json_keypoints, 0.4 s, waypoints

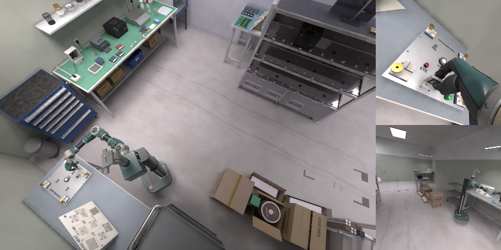R 612 -337 945, -1 0 -100, 89 45 0, 3, tips 15 37 124, 24 54 126, 6 55 125, -10 43 56, -22 42 51. Base. Camera -263 452 2585, -21 -36 -91, -87 49 1
{"arm": {"points": [612.9, -337.3, 1064.5, 601.9, -342.4, 944.6, 622.6, -331.9, 944.5], "thumb": [15.2, 36.5, 124.4], "index": [23.7, 54.0, 125.9], "middle": [6.1, 55.3, 125.2], "ring": [-10.3, 42.9, 55.8], "little": [-22.1, 41.8, 50.6]}, "base": [0.0, 0.0, 0.000]}

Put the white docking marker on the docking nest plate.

{"arm": {"points": [612.0, -336.5, 1043.6, 603.3, -340.9, 923.6, 621.3, -332.4, 923.6], "thumb": [17.8, 51.6, 119.4], "index": [21.7, 44.9, 122.3], "middle": [6.0, 49.1, 122.2], "ring": [-10.6, 42.4, 55.6], "little": [-21.8, 41.7, 50.5]}}
